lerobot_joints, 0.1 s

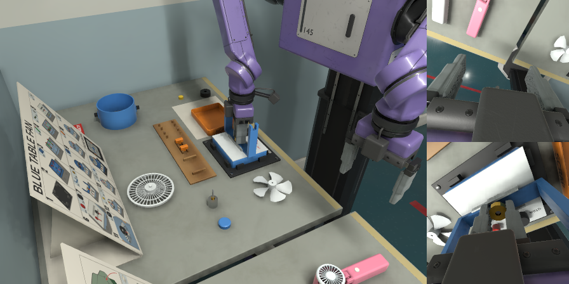R joints 127 1 33 118 -55 -34 121, 371 -65 60, 0 0 -100, -52 -85 0, 25. L joints 164 17 -9 123 -10 -47 16, 410 335 207, 0 0 -100, 0 -100 0, 94. Torso joints 783. Base. Camera 945 518 668, -50 -61 -61, -77 63 0
{"right_j1.pos": 127.3, "right_j2.pos": 0.8, "right_j3.pos": 32.6, "right_j4.pos": 118.3, "right_j5.pos": -54.9, "right_j6.pos": -33.6, "right_j7.pos": 120.7, "right_grip.pos": 27, "left_j1.pos": 163.8, "left_j2.pos": 17.3, "left_j3.pos": -9.0, "left_j4.pos": 123.0, "left_j5.pos": -9.8, "left_j6.pos": -46.5, "left_j7.pos": 15.7, "left_grip.pos": 100, "t1.pos": 783.2, "forward.pos": 0.0, "left.pos": 0.0, "turn_left.pos": 0.0}

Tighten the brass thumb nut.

{"right_j1.pos": 127.5, "right_j2.pos": 0.9, "right_j3.pos": 32.6, "right_j4.pos": 118.4, "right_j5.pos": -54.6, "right_j6.pos": -33.6, "right_j7.pos": 121.0, "right_grip.pos": 40, "left_j1.pos": 163.8, "left_j2.pos": 17.3, "left_j3.pos": -9.0, "left_j4.pos": 123.0, "left_j5.pos": -9.8, "left_j6.pos": -46.5, "left_j7.pos": 15.7, "left_grip.pos": 100, "t1.pos": 783.3, "forward.pos": -0.1, "left.pos": 0.0, "turn_left.pos": 0.0}
